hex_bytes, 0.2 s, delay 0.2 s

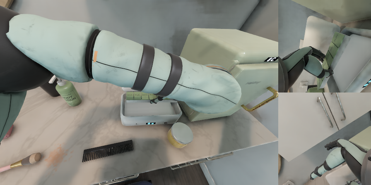R 51 -47 236, -87 27 42, 45 6 89, 81, tips 13 -10 103, 18 89 104, 3 90 105. L 64 265 235, -43 90 8, 3 10 -99, 32, tips 13 -16 104, 18 -61 105, 3 -62 105. Camera 387, 4 73 69, 100 -6 0

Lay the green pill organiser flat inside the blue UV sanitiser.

8007FD7FD80080080000080080080080080080080080080084F8198957E87E27D7C84800800800800800800800800800
